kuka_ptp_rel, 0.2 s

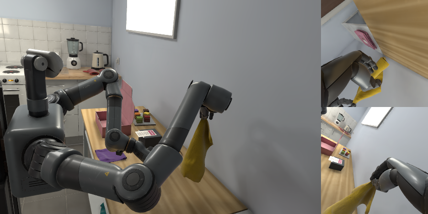R joints 72 68 -31 91 113 -64 -19, 644 -154 1163, 23 37 -90, 45 78 44, 0, tips 15 48 120, 24 54 124, 6 55 124, -13 51 121. L joints 112 40 -115 129 6 -69 24, 516 -88 972, 99 15 -7, -12 92 36, 29, tips 16 -24 123, 26 -70 125, 6 -70 125, -15 -70 121. Torso joints 536. Base. Camera 122 -859 1478, 40 86 -32, 91 -39 9

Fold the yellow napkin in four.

R: PTP_REL {A1 0.56, A2 0.47, A3 0.90, A4 1.10, A5 -0.45, A6 1.36, A7 2.27}
L: PTP_REL {A1 -3.04, A2 -3.51, A3 0.06, A4 -2.71, A5 -6.02, A6 -4.59, A7 4.19}
L: GRIP(29.7)
